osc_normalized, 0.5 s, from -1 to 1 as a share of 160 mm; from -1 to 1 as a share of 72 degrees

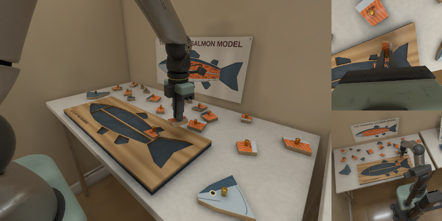R 501 32 918, 1 0 -100, -28 -96 0, 12. Base. Camera 108 -300 1172, 64 64 -42, 70 -71 -2

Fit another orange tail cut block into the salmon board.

[-0.426, 0.299, 0.005, 0.000, 0.001, -0.533, 1.00, 0.000, 0.000, 0.000]
